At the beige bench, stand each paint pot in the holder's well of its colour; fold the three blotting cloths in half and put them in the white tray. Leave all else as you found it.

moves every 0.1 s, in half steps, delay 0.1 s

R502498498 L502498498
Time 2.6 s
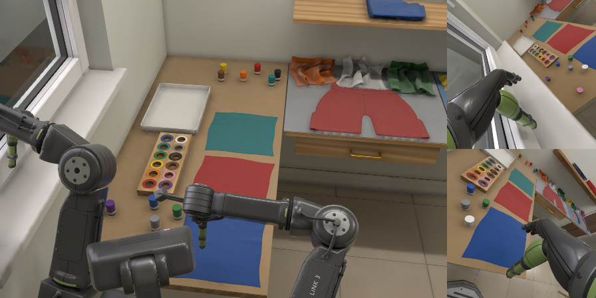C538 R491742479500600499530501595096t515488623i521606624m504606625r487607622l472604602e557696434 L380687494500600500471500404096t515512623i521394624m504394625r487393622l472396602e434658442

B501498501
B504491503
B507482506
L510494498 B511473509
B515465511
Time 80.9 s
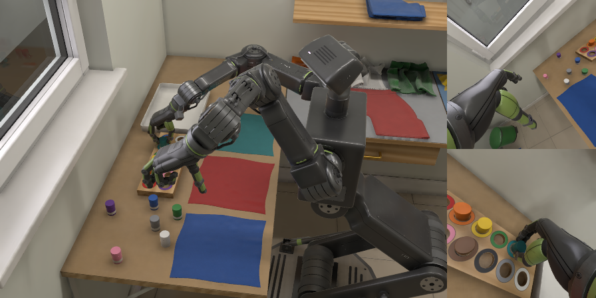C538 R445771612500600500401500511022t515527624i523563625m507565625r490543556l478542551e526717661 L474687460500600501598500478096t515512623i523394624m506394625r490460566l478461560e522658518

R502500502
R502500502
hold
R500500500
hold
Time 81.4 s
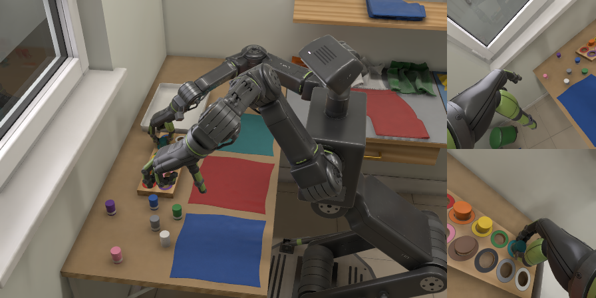C538 R445772612500600500401500511022t515528624i523564626m506566625r490543556l478542551e526718661 L474687460500600501598500478096t515512623i523394624m506394625r490460566l478461560e522658518

R502498500
hold
Rt501511497i499494498m500495498
Rt500504499i500498499m500498499
Rt500499500i500501500m500501500
Rt500497500i500503500m500503500
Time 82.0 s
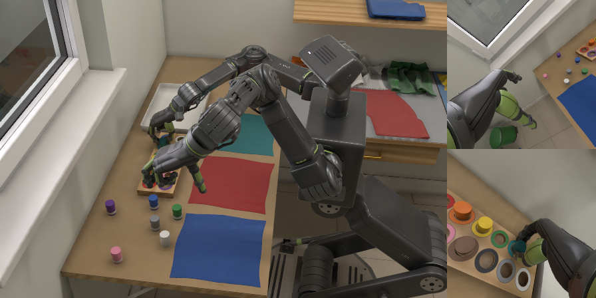C538 R445772612500600500401500511024t515527624i524565626m506566625r490543556l478542551e526718661 L474687460500600501598500478096t515512623i523394624m506394625r490460566l478461560e522658518

Rt500496500i500505500m500505500
Rt500495500i500507500m500506500r500499502l500499503
Rt500497500i500505500m500502500r500498506
Rt500499500i500502500r500499504l501498506
hold
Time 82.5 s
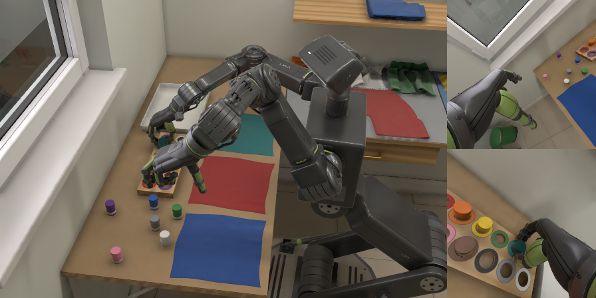C538 R445772612500600500401500511035t515522624i524572626m506572625r490541560l478540554e526718661 L474687460500600501598500478096t515512623i523394624m506394625r490460566l478461560e522658518

Rr501498504l500500503
Rl500500502
Rr500499503
Rr500501502l501499502
Rt500495500i500505500m500505501
R502492502t500494500i500506500m500506501
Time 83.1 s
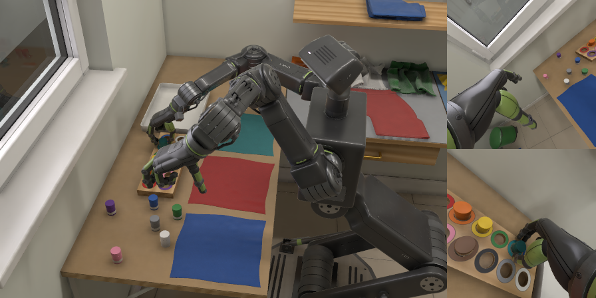C538 R445772612500600500401500511035t515522624i524572626m506571625r490540565l479539560e526718661 L474687460500600501598500478096t515512623i523394624m506394625r490460566l478461560e522658518

R502484502m500505500
R502468502t500498500
R502456502
R511450512500506502500
R522454526500512502500
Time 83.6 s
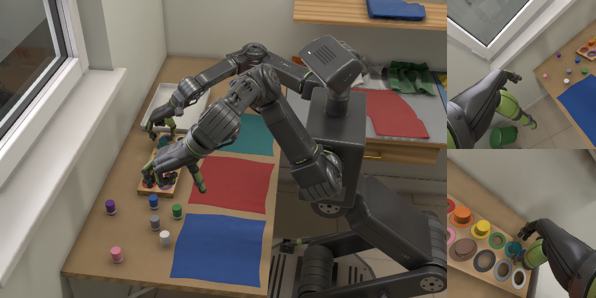C538 R445766612500600500401500511046t515516624i524578626m506577625r491540566l479539560e527715661 L474687460500600501598500478096t515512623i523394624m506394625r490460566l478461560e522658518

R535462542500518502500
R545476558500524502500
R553484571500530502500
R559490578500532502500
R561494579500534502500
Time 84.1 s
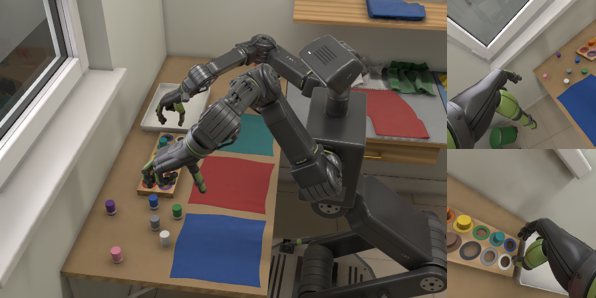C538 R456758626498600501405498532046t515516624i524578626m506577625r491540566l479539560e538711673 L475687460500600501598500478096t515512623i523394624m506394625r490460566l478461560e522658518

R559496578500534502500
R557498576502534502500
R552500575502534502500e547498529
R548502574502534502500e544496524
R546504572502534500500
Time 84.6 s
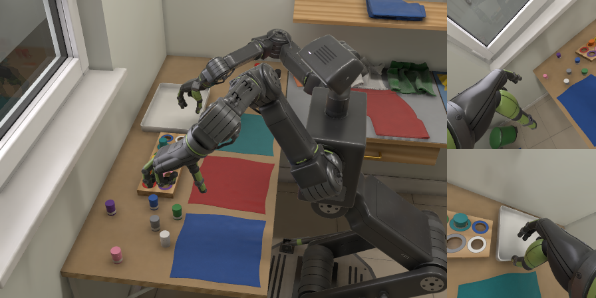C538 R471758647496600503420495560046t515516624i524578626m506577625r491540566l479539560e553711682 L475686460500600501598500478096t515512623i523394624m506394625r490460566l478461560e522658518

R546504572504534499500
R546504572504534499500
R546506574502534500500
R544506573502534502500
R546506572504534501500
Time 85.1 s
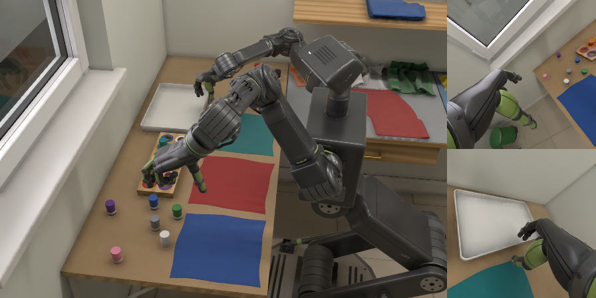C538 R483759667497600506443493582046t515516624i524578626m506577625r491540566l479539560e564714687 L475686460500600500598500478096t515512623i523394624m506394625r490460566l478461560e522658518

R546506572502534500500
R546506574502536500500
R544504573504536501500
R544504573504534501500
R544506573502534502500
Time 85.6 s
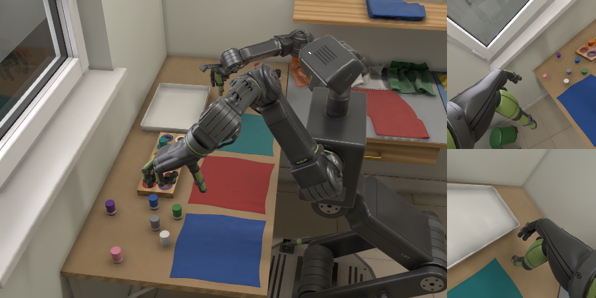C538 R494761685498600509470491595046t515516624i524578626m506577625r491540566l479539560e572716690 L475686461500600500598500478096t515512623i523394624m506394625r490460566l478461560e522658518

R546506572502534500500
R545504570502534500500
R544504573504534501500
R544506573504534501500
R544506573502534500500e521500502
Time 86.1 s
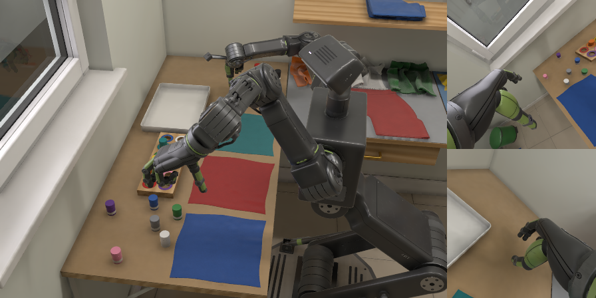C538 R508763707501599512505488599046t515516624i524578626m506577625r491540566l479539560e582720692 L475686461500600500598500478096t515512623i523394624m506394625r490460566l478461560e522658518

R543504571502534502500
R543502569502530502500
R542504567502528500500
R538502566502522500500
R535502562502516500500
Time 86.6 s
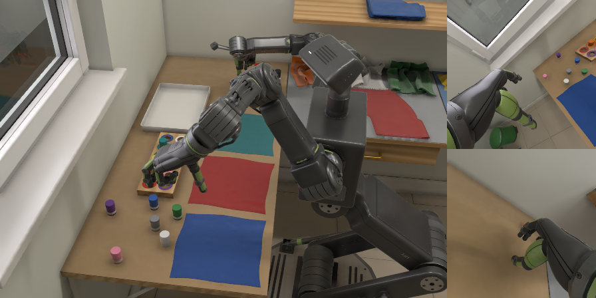C538 R519765724504599512530487594046t515516624i524578626m506577625r491540566l479539560e586720692 L475686461500600500598500478096t515512623i523394624m506394625r490460566l478461560e522658518

R535502558502512500500
R534502556502510500500
R534502556502508502500
R534502554500508502500
R531502549500508500500
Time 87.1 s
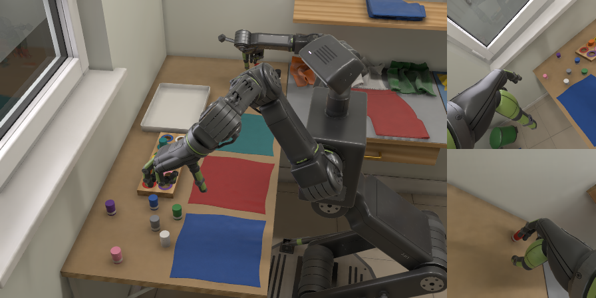C538 R529767742505599512542487590046t515516624i524578626m506577625r491540566l479539560e590722692 L475686461500600500598500478096t515512623i523394624m506394625r490460566l478461560e522658518

R525500542502508500500
R519500531502506500500
R512498518
R506498507
hold
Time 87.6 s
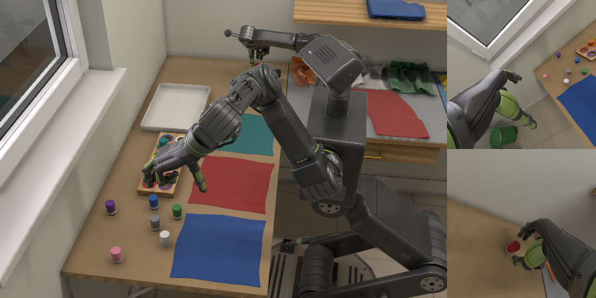C538 R535767751506599512546487588046t515516624i524578626m506577625r491540566l479539560e591722692 L475686461500600500598500478096t515512623i523394624m506394625r490460566l478461560e522658518

hold
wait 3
R499498496
hold
R499496496
hold
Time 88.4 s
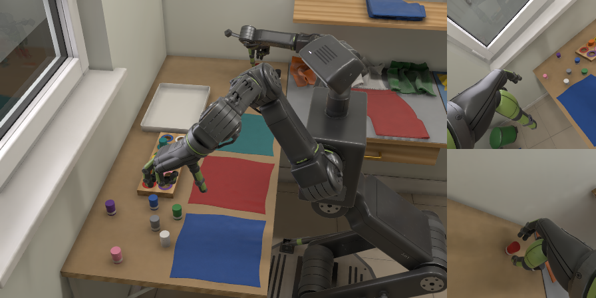C538 R534767751506599512546486588046t515516624i524578626m506577625r491540566l479539560e591722692 L475686461500600500598500478096t515512623i523394624m506394625r490460566l478461560e522658518

hold
R503500504
R506504507
R508514509500502498500
R506520509
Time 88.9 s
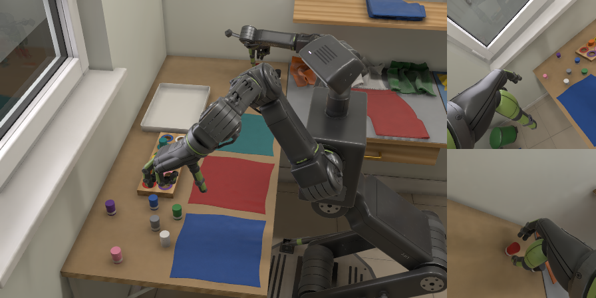C538 R535769752506599512547486587046t515516624i524578626m506577625r491540566l479539560e591722692 L475686461500600500598500478096t515512623i523394624m506394625r490460566l478461560e522658518

R503524505
R502526502
R502520500
R500512498
hold
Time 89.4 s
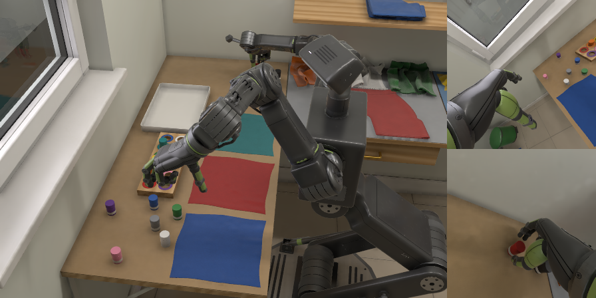C538 R536775753507599512547486587046t515516624i524578626m506577625r491540566l479539560e590723692 L475686461500600500598500478096t515512623i523394624m506394625r490460566l478461560e522658518

R500498498
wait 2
Rt500506500i500495500m500495500
hold
Rt500505500i500494500m500495500
Rt500504500i500494500m500495500
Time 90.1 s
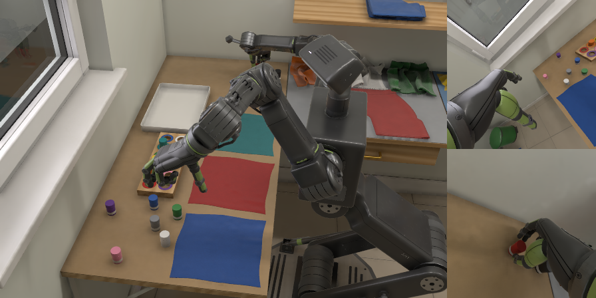C538 R536775753507599512547486587037t515521624i524573626m506573625r491540566l479539560e590723692 L475686461500600500598500478096t515512623i523394624m506394625r490460566l478461560e522658518

Rt500504500i500494500m500495500
Rt500504500i500494500m500495500
Rt500505500i500494500m500495500
Rt500505500i500494500m500495500
Rt500500499i500499500m500498500
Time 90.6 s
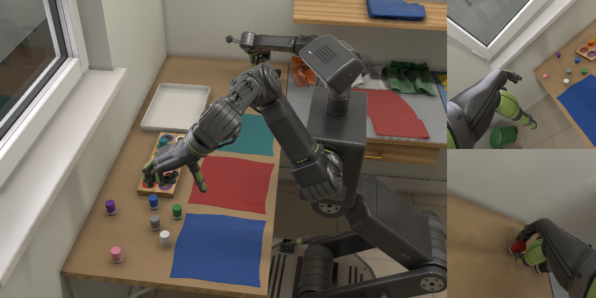C538 R536775753507599512547486587024t515526625i524564626m506565626r491540566l479539560e590723692 L475686461500600500598500478096t515512623i523394624m506394625r490460566l478461560e522658518

Rt500506498i499497499m500498499l500501499
Rt501512497i499495498m500496498r500500497l500500498
Rt502517496i499493497m500494497l501500497
Ri499493498r500500497l501500497
Rr499500497
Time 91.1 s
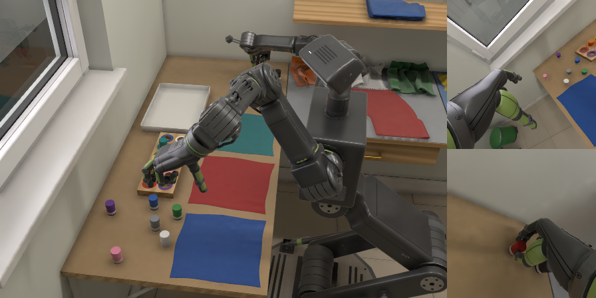C538 R536775753507599512547486587022t515527624i524563625m506565625r491540563l479539557e590723692 L475686461500600500598500478096t515512623i523394624m506394625r490460566l478461560e522658518

Rt501514496i499492498l500500497
Rr500500497
hold
R500494498r500501497l500501498
R500488498
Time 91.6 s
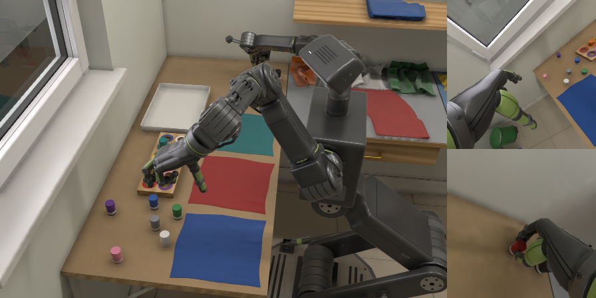C538 R536775753507599512547486587022t515528624i524563625m506565625r490540559l479539554e590723692 L475686461500600500598500478096t515512623i523394624m506394625r490460566l478461560e522658518

R496480491500498500500
R488472480500494500500t502514497r500501499l500501499
R476468464502490500500
R465468448502486500500
R454470434500482500500t502514496r499501499l500501499
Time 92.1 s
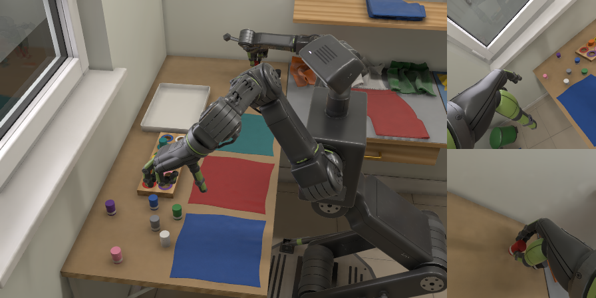C538 R531769746506599513541485590022t515527624i524563625m506565625r490542557l478541552e591723692 L475686461500600500598500478096t515512623i523394624m506394625r490460566l478461560e522658518

R445472423500478500500
R444474418500476500500e485488499
R444476416500476500500e479486498
R444478416498474500500e477488499
R446482415498472500500e479490498
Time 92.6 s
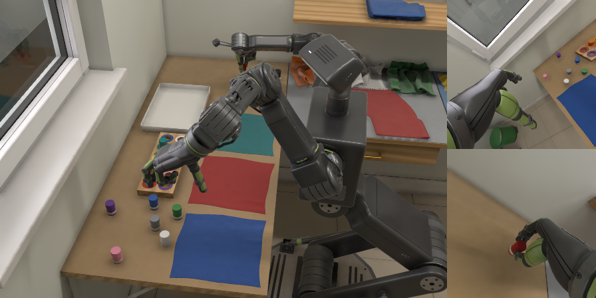C538 R517763727503599514522485596022t515527624i524563625m506565625r489542556l478542551e587720692 L475686461500600500598500478096t515512623i523394624m506394625r490460566l478461560e522658518

R447484413500470500500
R449490412500468500500
R451492412500466500500
R451492410500464500500
R451492410500464500500
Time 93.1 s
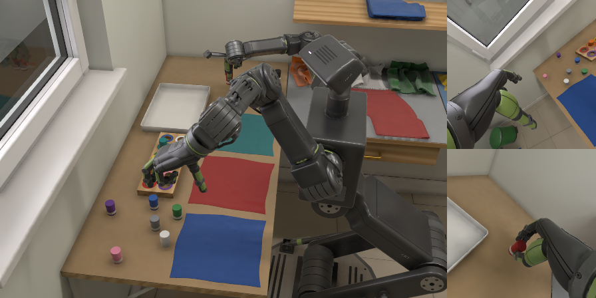C538 R503760705499599515493485599022t515527624i524563625m506565625r489542556l478542551e581718691 L475686461500600500598500478096t515512623i523394624m506394625r490460566l478461560e522658518

R451492410498464500500
R451492412498464500500
R452492414500466500500e454482487
R449492412500466500500
R451492412500464500500
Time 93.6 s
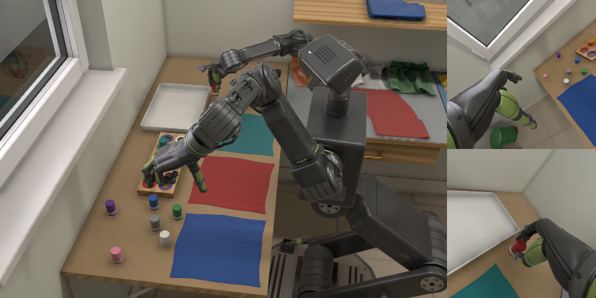C538 R489759681495599513462486591022t515527624i524563625m506565625r489542556l478542551e570715689 L475686461500600500598500478096t515512623i523394624m506394625r490460566l478461560e522658518

R451494412500464500500
R451492412500464500500
R451492412500464500500
R451492412498464500500
R451492412498466500500e451484471
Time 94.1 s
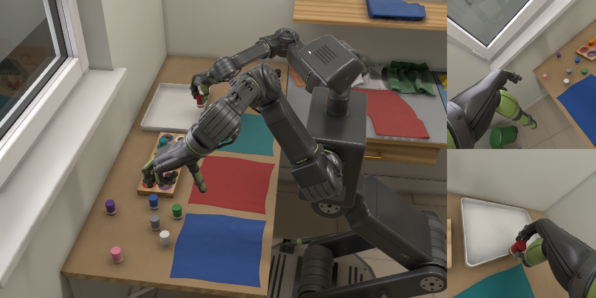C538 R473758655491599510431486571022t515528624i524563625m506565625r489542556l478542551e554712683 L475686460500600500598500478096t515512623i523394624m506394625r490460566l478461560e522658518

R452492414500466500500
R452492414500464502500
R454492414498464502500
R454492414500464500500
R452492414500466500500
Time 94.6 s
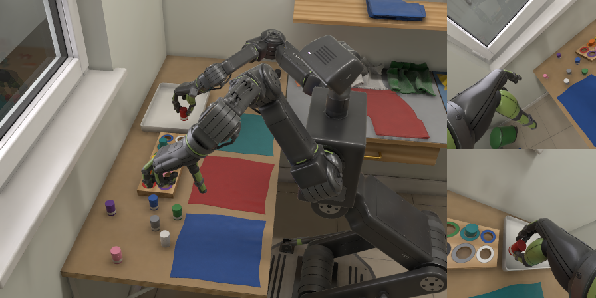C538 R460756632488599507412486545022t515528624i524563625m506565625r489542556l478542551e541710674 L475686460500600500598500478096t515512623i523394624m506394625r490460566l478461560e522658518

R451494412500466502500
R455494413498466502500
R459494410498466500500
R467494409500470500500
R474496405500474502500
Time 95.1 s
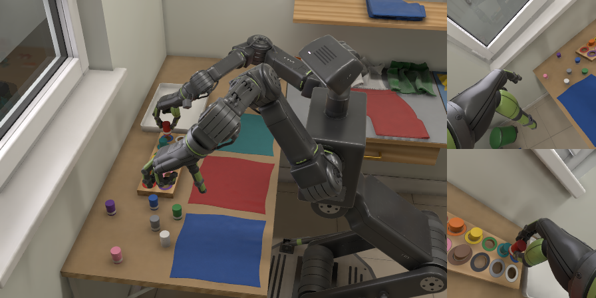C538 R447755608487599503402487516022t515528624i524563625m506565625r489542556l478542551e528710662 L474687460500600500598500478096t515512623i523394624m506394625r490460566l478461560e522658518

R480498402500476502500
R482498402498476500500
R484498401498476500500
R486498403500478502500
R486500403500478502500
